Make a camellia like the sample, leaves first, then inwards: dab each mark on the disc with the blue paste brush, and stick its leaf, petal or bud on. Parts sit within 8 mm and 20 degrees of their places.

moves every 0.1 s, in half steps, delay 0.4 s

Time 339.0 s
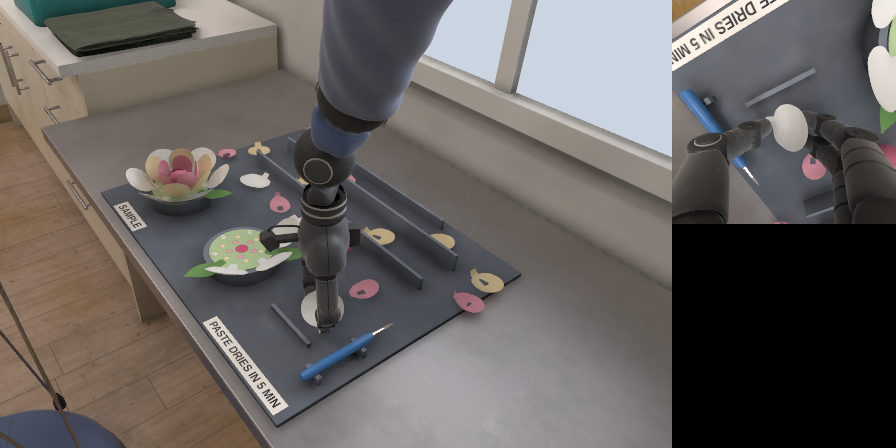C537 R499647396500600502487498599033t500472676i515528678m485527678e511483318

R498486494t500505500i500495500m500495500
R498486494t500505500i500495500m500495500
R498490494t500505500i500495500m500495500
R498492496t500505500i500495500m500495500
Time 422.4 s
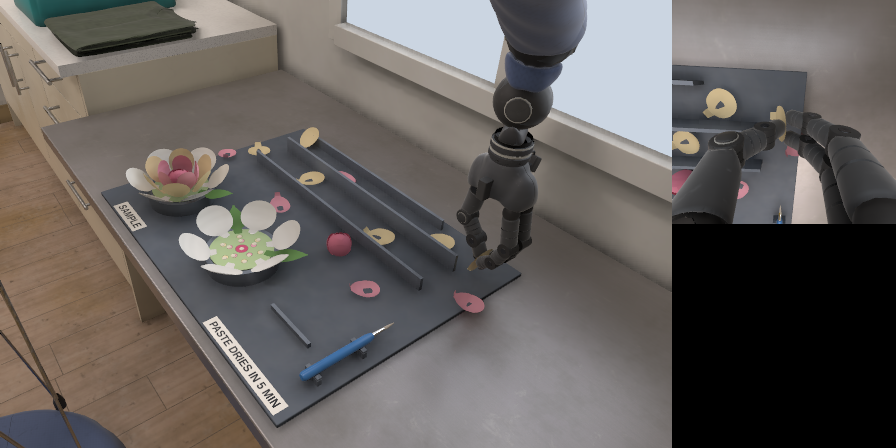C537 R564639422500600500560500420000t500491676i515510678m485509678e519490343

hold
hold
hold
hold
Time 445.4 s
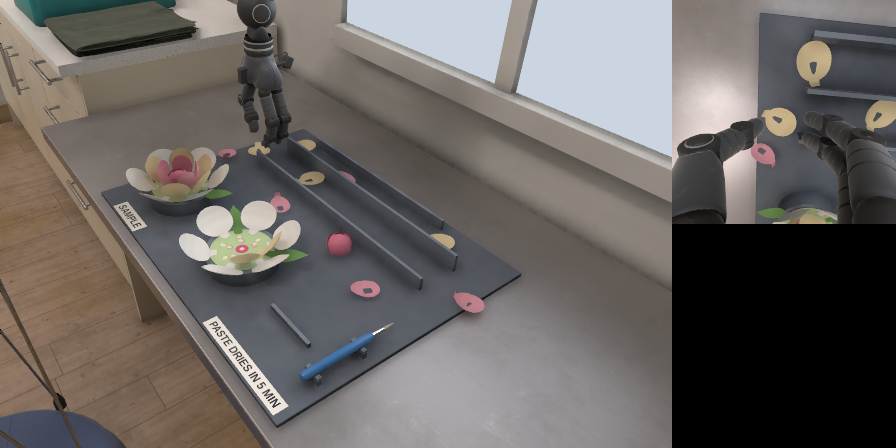C537 R463641526499600500563500423051t500462677i515536678m485536678e506516436

R504504500499502498500
R508512499
R504522500
R501526502
R497522503
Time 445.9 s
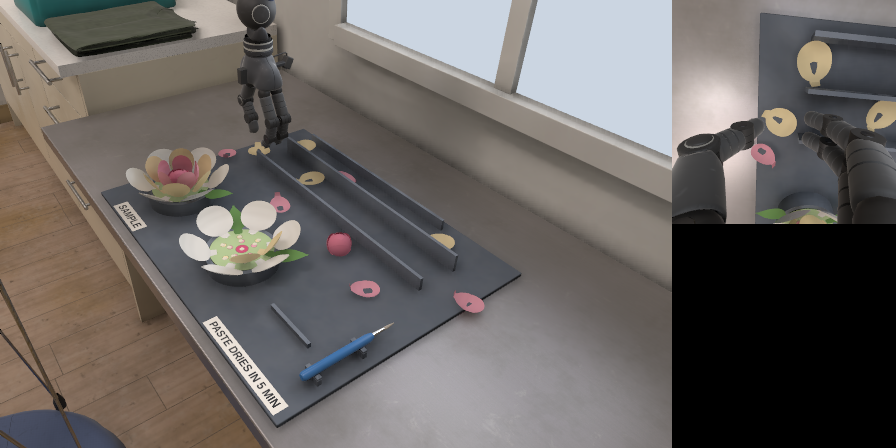C537 R463641526499600500563500423051t500462677i515536678m485536678e506516436

R495514504
R495508504
R495504504t500501500i500499500
R491502504t500504499i500497499m500498499
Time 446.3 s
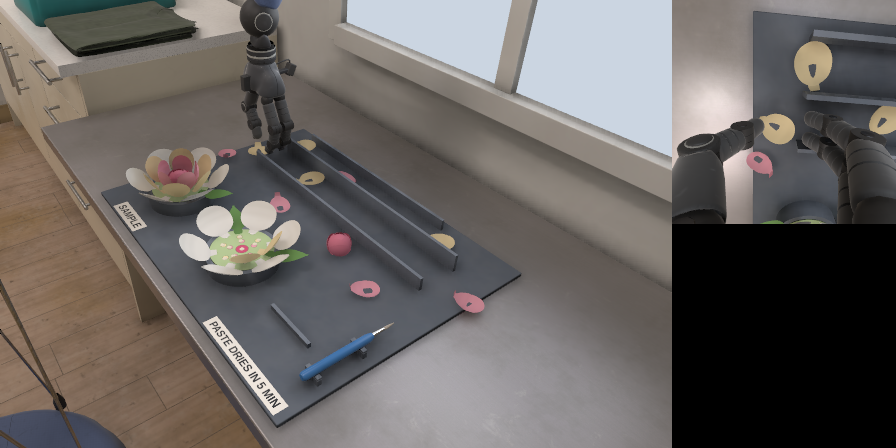C537 R464645527500600499563499422051t500462677i515536678m485536678e505518436

R487500505t500504500i500496500m500497500
R487498505t500505500i500495500m500496500
R489496505t500504500i500495500m500496500
R490496506t500505500i500495500m500496500
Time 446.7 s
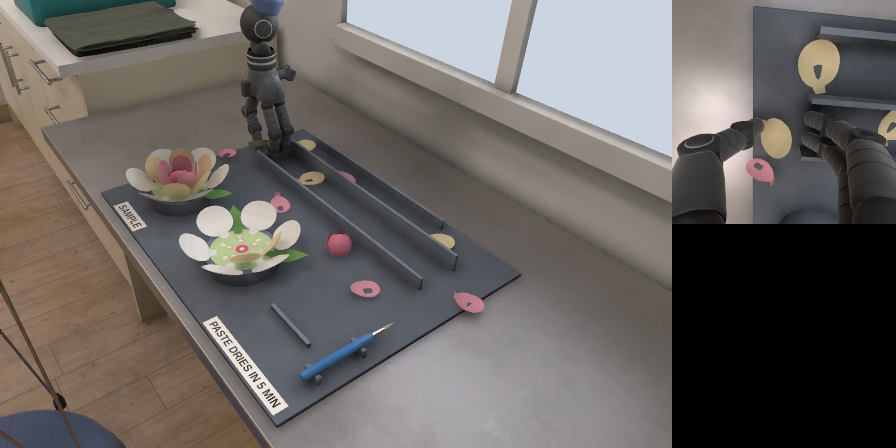C537 R464649528500600499563500422051t500462677i515536678m485536678e504520437

R491496506t500505500i500495500m500492500
R495490504t500504500i500495500m500496500
R496484502t500505500i500495500m500496500
R496480502t500504500i500495500m500496500
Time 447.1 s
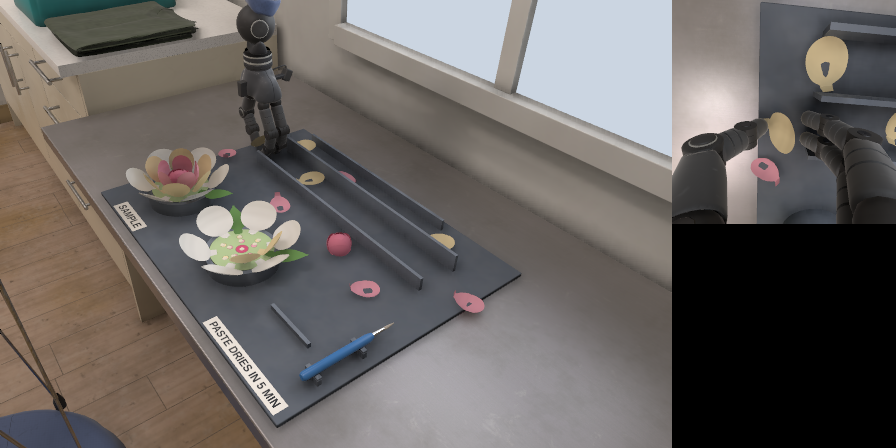C537 R462649529500600499563500422041t500468676i515531678m485533678e503520439

R494482500t500504500i500495500
R494482502t500504500i500495500m500496500
R494482502t500504500i500495500m500496500
R496482502t500504500i500495500m500496500
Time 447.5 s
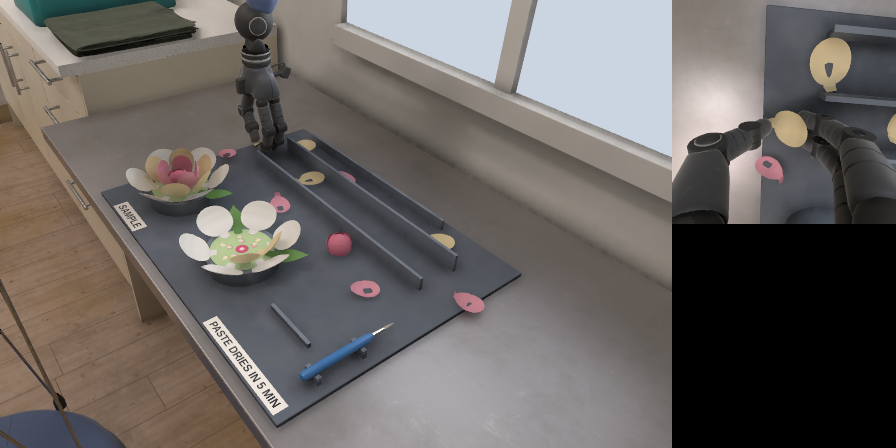C537 R461648530500600500563500422030t500473676i515525678m485527678e502520440

R498484501t500504500i500495500m500496500
R498486501t500504500i500495500m500496500
R496490500t500504500i500496500m500496500
R496492500t500504500m500496500
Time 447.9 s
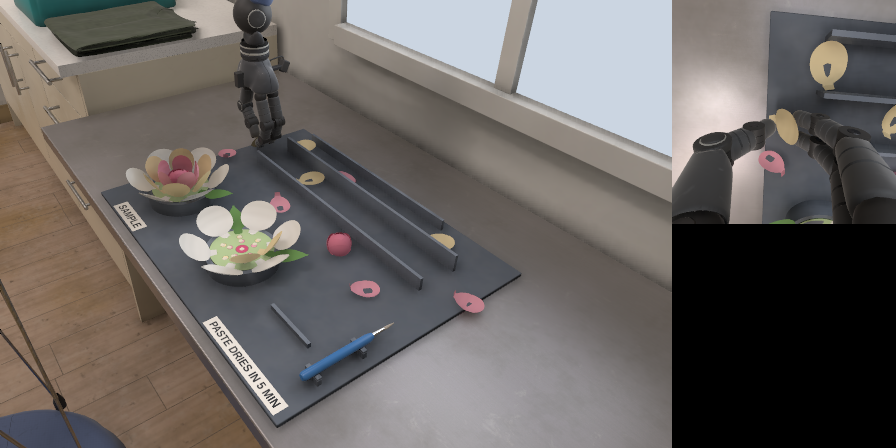C537 R461644530500600500563500422020t500478676i515519678m485522678e503518440

Rm500496500
Rt500499500m500501500
Rt500502499i500497499m500499499
Rt500503500i500496500m500497500
